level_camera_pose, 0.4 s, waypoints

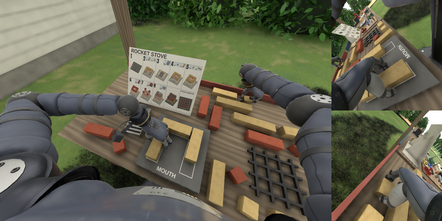R 508 512 471, 0 100 0, 97 0 -23, 41, tips 15 18 124, 24 75 125, 6 75 125, -10 40 60, -21 40 54. L -34 482 186, 0 100 0, -93 0 36, 62, tips 15 -8 125, 24 -85 125, 6 -85 126, -10 -41 61, -22 -40 56. Base. Camera 1340, 0 80 60, 100 0 0
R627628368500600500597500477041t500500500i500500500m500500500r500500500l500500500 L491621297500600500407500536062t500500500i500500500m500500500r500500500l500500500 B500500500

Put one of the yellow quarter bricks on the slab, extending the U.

R627620368500600500597500477027t504539486i498479495m500480493r500501497l500501497 L492612297500600500407500536061t500499500i499499500r500500504l500500503
